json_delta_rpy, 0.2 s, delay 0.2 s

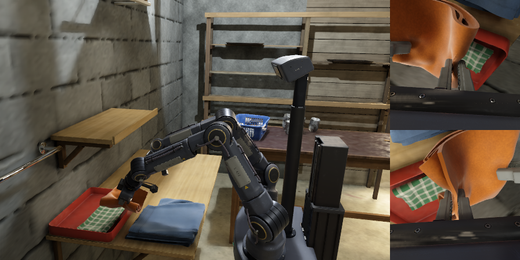R 639 1 147, 48 39 -78, -1 90 44, 9. L 637 107 147, 49 -34 -80, 0 92 -39, 9. Base. Camera 155 1168 770, 17 -95 -27, -98 -18 2

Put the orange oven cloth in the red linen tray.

{"right": {"position": {"x": 20.0, "y": 3.0, "z": -2.6}, "rotation": {"roll": -0.1, "pitch": -1.7, "yaw": -0.2}, "grip": 0.04}, "left": {"position": {"x": 19.8, "y": 4.2, "z": -2.1}, "rotation": {"roll": -0.1, "pitch": -1.7, "yaw": 1.0}, "grip": 0.05}}
